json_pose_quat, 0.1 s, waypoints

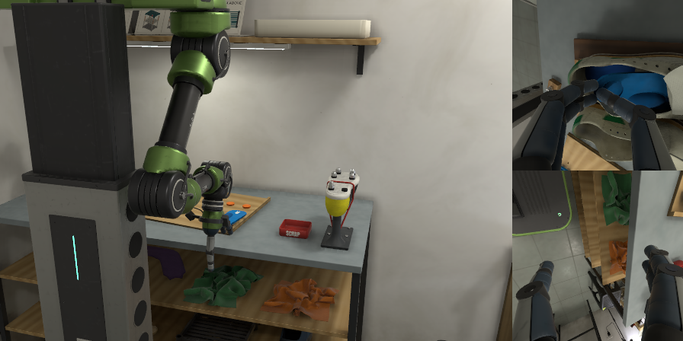R 181 -220 861, 37 0 -93, 93 0 37, 126, tips 0 -75 146, 12 74 147, -12 74 147. L 560 580 924, -35 -4 -94, 93 14 -35, 0, tips 0 7 142, 12 -8 144, -12 -7 144. Base. Camera -1055 -687 1498, 92 26 -29, 28 -96 1
{"right": {"position": [0.181, -0.220, 0.861], "rotation": [0.134, 0.695, 0.694, 0.134], "gripper": 0.126, "thumb": [0.000, -0.075, 0.146], "index": [0.012, 0.074, 0.147], "middle": [-0.012, 0.074, 0.147]}, "left": {"position": [0.560, 0.580, 0.924], "rotation": [0.122, -0.644, -0.744, 0.129], "gripper": 0.000, "thumb": [0.000, 0.007, 0.142], "index": [0.012, -0.008, 0.144], "middle": [-0.012, -0.007, 0.144]}, "base": [0.000, 0.000, 0.000]}

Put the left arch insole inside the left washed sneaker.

{"right": {"rotation": [0.139, 0.694, 0.694, 0.135]}, "left": {"position": [0.568, 0.581, 0.891], "rotation": [0.066, -0.651, -0.754, 0.060], "thumb": [0.000, -0.009, 0.132], "index": [0.012, 0.006, 0.138], "middle": [-0.012, 0.004, 0.139]}, "base": [0.000, 0.001, 0.000]}
